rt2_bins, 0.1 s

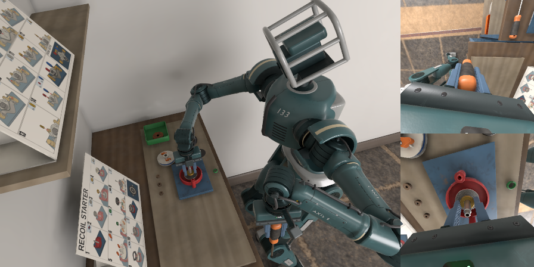R 456 -89 62, 0 0 -100, -100 -1 0, 31. L 296 390 283, -1 4 -100, 98 -20 -2, 29. Base. Camera 523 754 1030, -12 -74 -67, -97 24 -10

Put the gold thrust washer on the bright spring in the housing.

0 128 128 127 128 128 128 196 128 128 128 128 128 128 254 128 128 128
